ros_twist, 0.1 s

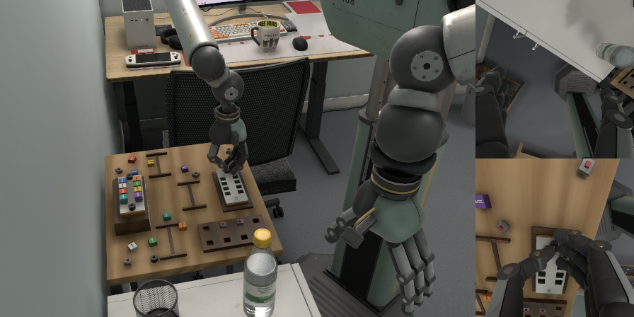R 303 -239 859, 1 0 -100, -95 30 -1, 3, tips 0 -9 142, 23 8 145, 0 12 147, -23 7 145. L 484 309 1095, 0 0 -100, 0 -100 0, 126, tips 0 76 145, 23 -74 147, 0 -74 147, -23 -74 147. Camera 935 525 1629, -53 -60 -60, -76 65 1

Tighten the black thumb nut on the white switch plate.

right_twist: {linear: {x: 0.010, y: 0.003, z: 0.002}, angular: {x: 0.06, y: 0.04, z: -2.13}}
right_gripper: {position: 0.002}
right_thumb: {thumb_x: 0.000, thumb_y: -0.019, thumb_z: 0.016}
right_index: {index_x: 0.000, index_y: 0.000, index_z: 0.000}
right_middle: {middle_x: 0.000, middle_y: 0.000, middle_z: 0.000}
right_ring: {ring_x: 0.000, ring_y: 0.000, ring_z: 0.000}
left_twist: {linear: {x: 0.000, y: 0.000, z: 0.000}, angular: {x: 0.00, y: 0.00, z: 0.00}}
left_gripper: {position: 0.126}
left_thumb: {thumb_x: 0.000, thumb_y: 0.000, thumb_z: 0.000}
left_index: {index_x: 0.000, index_y: 0.000, index_z: 0.000}
left_middle: {middle_x: 0.000, middle_y: 0.000, middle_z: 0.000}
left_ring: {ring_x: 0.000, ring_y: 0.000, ring_z: 0.000}
